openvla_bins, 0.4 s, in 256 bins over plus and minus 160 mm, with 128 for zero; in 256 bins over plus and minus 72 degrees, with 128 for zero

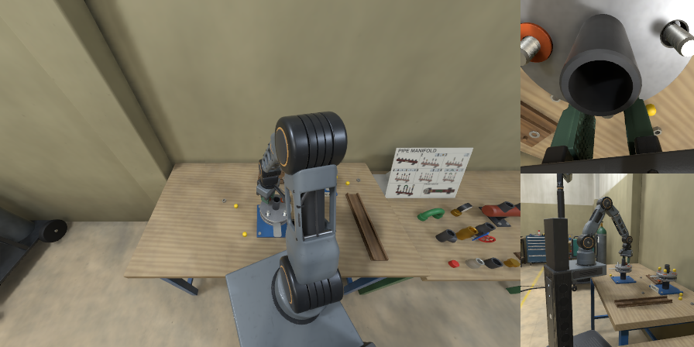R 33 106 769, -1 68 74, -61 58 -54, 27. Base. Head -21 48. Camera 1610, 0 -67 -74

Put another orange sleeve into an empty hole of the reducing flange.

128 133 133 128 128 128 1 128 128 128 128 128
